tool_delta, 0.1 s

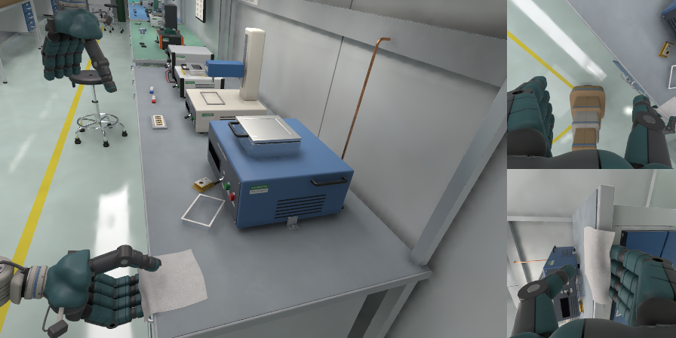R -175 577 442, 91 26 32, -24 97 -9, 61, tips 0 -45 181, 43 42 184, 14 42 184, -14 42 184, -43 42 184. L -457 286 890, 0 100 0, 90 0 -43, 156, tips 0 97 180, 43 -93 183, 14 -93 183, -14 -93 183, -43 -93 183. Camera 1388, 6 52 85, 99 -11 0

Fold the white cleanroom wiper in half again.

R500491493497500500501t500499500i500500500m500500500r500500500l500500500 L500500500
